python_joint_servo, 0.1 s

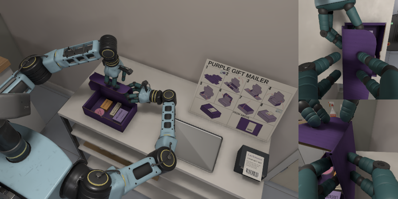R joints 58 32 -55 62 138 -75 4, 559 -58 159, -10 98 -17, 99 10 0, 3, tips 18 -15 128, 19 4 128, -19 8 127, -19 -10 128. L joints 97 1 -74 62 82 -104 59, 535 -31 242, 14 -1 -99, -99 2 -14, 28, tips 19 23 132, 19 -21 131, -19 -21 131, -19 23 131. Torso joints 636. Base. Camera -44 -445 1029, 56 24 -80, 44 -90 3
right.servo_j([1.012, 0.555, -0.954, 1.080, 2.405, -1.310, 0.064])
right.gripper.move(0.003)
right.move_thumb(0.018, -0.015, 0.128)
right.move_index(0.019, 0.004, 0.128)
right.move_middle(-0.019, 0.008, 0.127)
right.move_ring(-0.019, -0.010, 0.128)
left.servo_j([1.700, 0.019, -1.284, 1.090, 1.427, -1.811, 1.028])
left.gripper.move(0.028)
left.move_thumb(0.019, 0.023, 0.132)
left.move_index(0.019, -0.021, 0.131)
left.move_middle(-0.019, -0.021, 0.131)
left.move_ring(-0.019, 0.023, 0.131)
torso.move(0.636)
base.move(0.000, 0.000, 0.000)

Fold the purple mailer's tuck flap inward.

right.servo_j([1.014, 0.556, -0.955, 1.081, 2.407, -1.310, 0.074])
right.gripper.move(0.000)
right.move_thumb(0.018, 0.003, 0.120)
right.move_index(0.019, -0.021, 0.110)
right.move_middle(-0.019, -0.017, 0.110)
right.move_ring(-0.019, 0.019, 0.108)
left.servo_j([1.646, 0.054, -1.302, 1.094, 1.412, -1.786, 0.993])
left.gripper.move(0.031)
left.move_thumb(0.019, 0.026, 0.132)
left.move_middle(-0.019, -0.022, 0.131)
left.move_ring(-0.019, 0.026, 0.132)
